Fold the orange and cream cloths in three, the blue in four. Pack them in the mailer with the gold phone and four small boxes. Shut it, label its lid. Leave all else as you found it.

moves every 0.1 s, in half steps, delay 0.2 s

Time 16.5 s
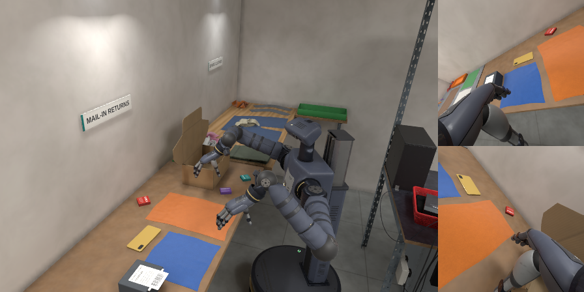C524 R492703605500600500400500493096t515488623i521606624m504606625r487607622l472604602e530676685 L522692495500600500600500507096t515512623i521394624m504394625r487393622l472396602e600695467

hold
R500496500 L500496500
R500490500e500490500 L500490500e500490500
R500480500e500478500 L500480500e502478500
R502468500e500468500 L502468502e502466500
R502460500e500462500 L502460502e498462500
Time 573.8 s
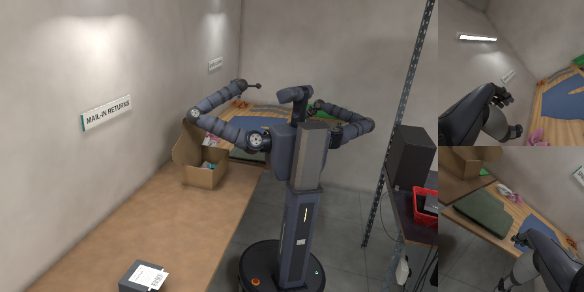C524 R640694749498600501408498540096t515489624i521603625m504604625r487605622l472602604e727662697 L534624723496579561505561421050t515486625i521421626m504420625r488420622l473418609e473634636

B504500500
B504500500
B504500500
B504500500
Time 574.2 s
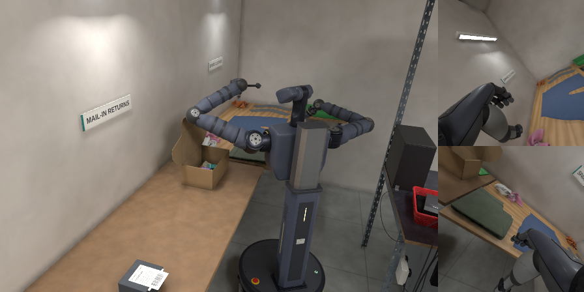C524 R640694751498600501408498540096t515489624i521603625m504604625r487605622l472602604e727662698 L534624725496579561505561421050t515486625i521421626m504420625r488420622l473418609e473634638

B505500500
B505500500
B505500500
B505500500
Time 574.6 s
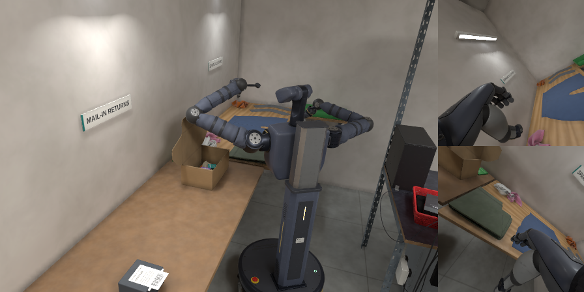C524 R639694753498600501408498540096t515489624i521603625m504604625r487605622l472602604e726662700 L533624727496579561505561421050t515486625i521421626m504420625r488420622l473418609e473634640

B505500500
B505500500
B505500500
B506500500
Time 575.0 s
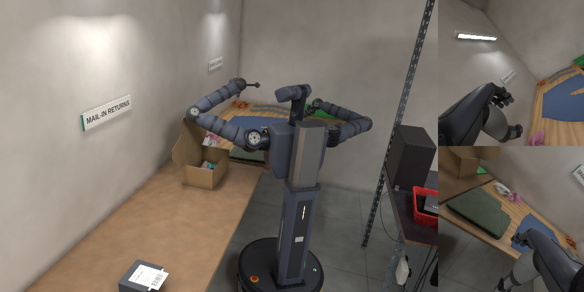C524 R639694755498600501408498540096t515489624i521603625m504604625r487605622l472602604e726662702 L533624729496579561505561421050t515486625i521421626m504420625r488420622l473418609e472634641

B506500500
B505500500
B505500500
B506500500
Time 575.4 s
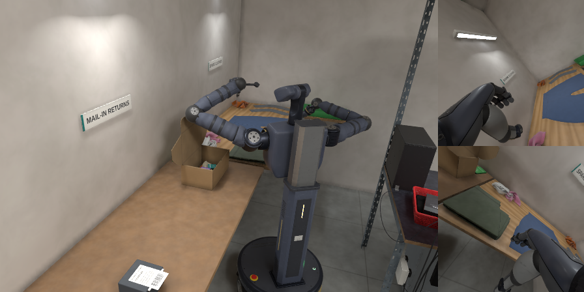C524 R638694757498600501408498540096t515489624i521603625m504604625r487605622l472602604e725662704 L532624732496579561505561421050t515486625i521421626m504420625r488420622l473418609e472634644

B506500500
B505500500
B505500500
B505500500
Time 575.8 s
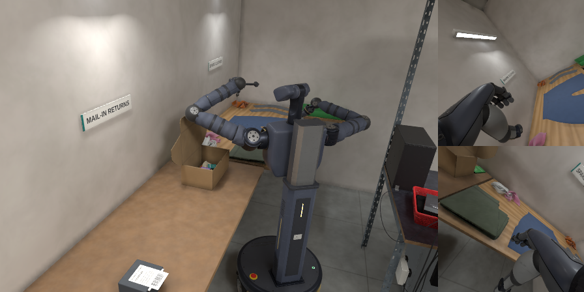C524 R638694759498600501408498540096t515489624i521603625m504604625r487605622l472602604e725662706 L532624734496579561505561421050t515486625i521421626m504420625r488420622l473418609e471634646

B505500500
B504500500
B504500500
B504500500
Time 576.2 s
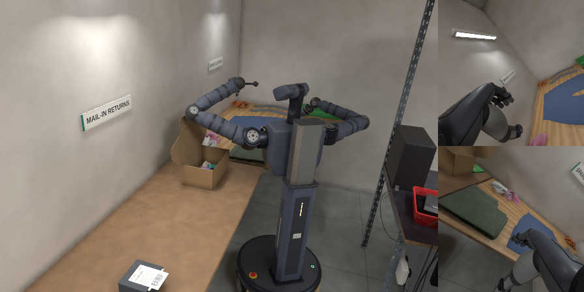C524 R637694762498600501408498540096t515489624i521603625m504604625r487605622l472602604e724662709 L531624736496579561505561421050t515486625i521421626m504420625r488420622l473418609e471634648

B504500500
B504500500
B504500500
hold
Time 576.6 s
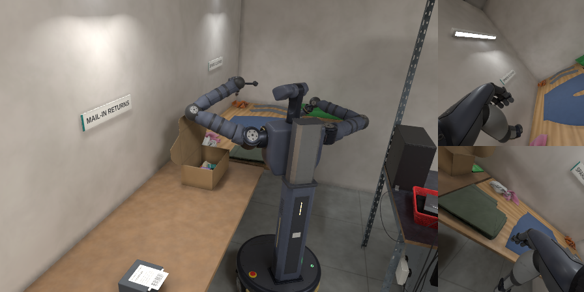C524 R637694763498600501408498540096t515489624i521603625m504604625r487605622l472602604e724662710 L531624737496579561505561421050t515486625i521421626m504420625r488420622l473418609e471634650

B502500500
B503500500
hold
B502500500
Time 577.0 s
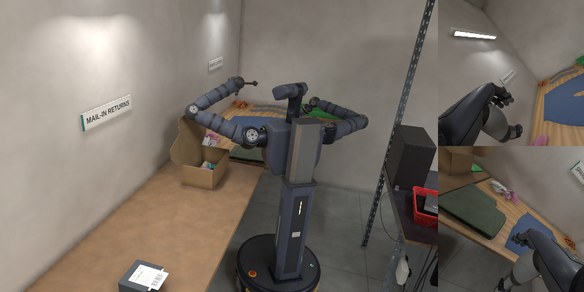C524 R637694764498600501408498540096t515489624i521603625m504604625r487605622l472602604e724662711 L531624738496579561505561421050t515486625i521421626m504420625r488420622l473418609e470634651

hold
hold
hold
hold
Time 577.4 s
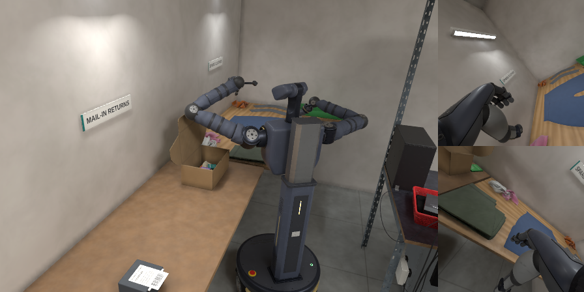C524 R637694765498600501408498540096t515489624i521603625m504604625r487605622l472602604e724662712 L531624739496579561505561421050t515486625i521421626m504420625r488420622l473418609e470634652

B501500500
B503500500
B504500500
B505500500
B506500500
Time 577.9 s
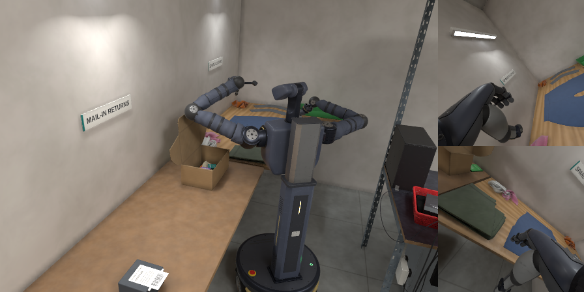C524 R637693766498600501408498540096t515489624i521603625m504604625r487605622l472602604e724662713 L531624740496579561505561421050t515486625i521421626m504420625r488420622l473418609e470634652

B508500500
B509500500
B510500500
B510500500
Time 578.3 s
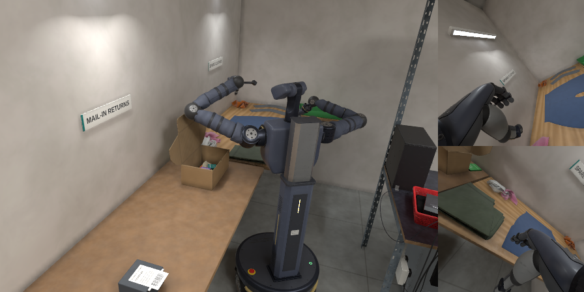C524 R636693768498600501408498540096t515489624i521603625m504604625r487605622l472602604e723662715 L530624742496579561505561421050t515486625i521421626m504420625r488420622l473418609e469634655

B510500500
B510500500
B510500500
B510500500
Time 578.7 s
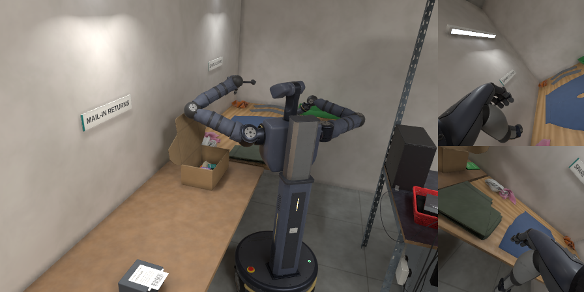C524 R635694773498600501408498540096t515489624i521603625m504604625r487605622l472602604e722662721 L529624747496579561505561421050t515486625i521421626m504420625r488420622l473418609e468634660

B509500500
B508500500
B507500500
B506500500
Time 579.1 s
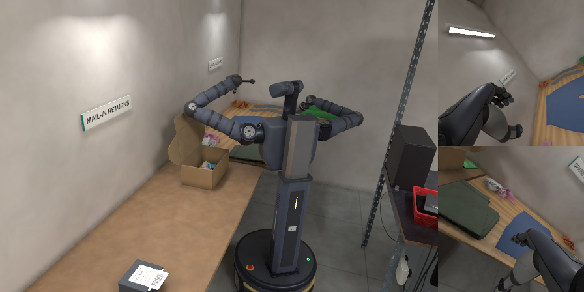C524 R634694777498600501408498540096t515489624i521603625m504604625r487605622l472602604e721662724 L528624751496579561505561421050t515486625i521421626m504420625r488420622l473418609e468634664

B504500500
B503500500
hold
hold
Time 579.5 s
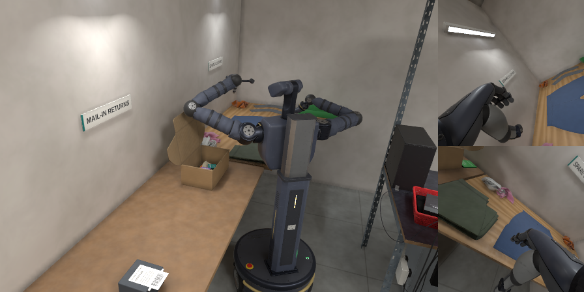C524 R634694779498600501408498540096t515489624i521603625m504604625r487605622l472602604e721662726 L528624753496579561505561421050t515486625i521421626m504420625r488420622l473418609e467634666

B501500500
hold
B501500504
B500500515
